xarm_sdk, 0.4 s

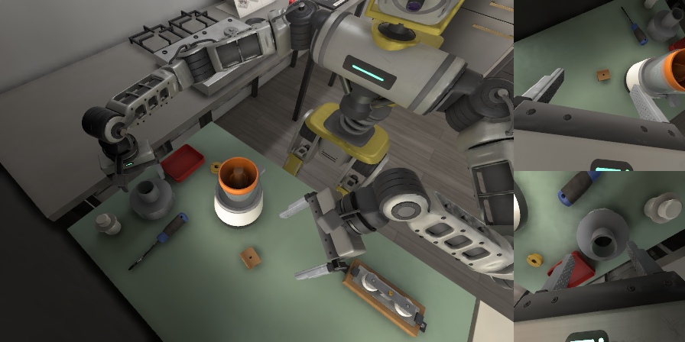R 568 -319 136, 0 2 -100, 93 -37 0, 86. L 468 92 245, 47 -37 -80, -63 -78 0, 110. Base. Camera 635 101 696, -45 -32 -83, -65 76 6
right.set_servo_cartesian([568.2, -318.9, 135.9, -179.8, -1.2, 68.5])
right.set_gripper_position(667)
left.set_servo_cartesian([468.2, 92.5, 244.9, -179.8, -36.9, -38.9])
left.set_gripper_position(849)
base.move(0.0, 0.0, 0.0)

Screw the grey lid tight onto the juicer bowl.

right.set_servo_cartesian([571.6, -326.5, 129.6, -179.8, 0.1, 69.6])
left.set_servo_cartesian([468.0, 92.5, 245.0, -179.8, -36.9, -38.9])
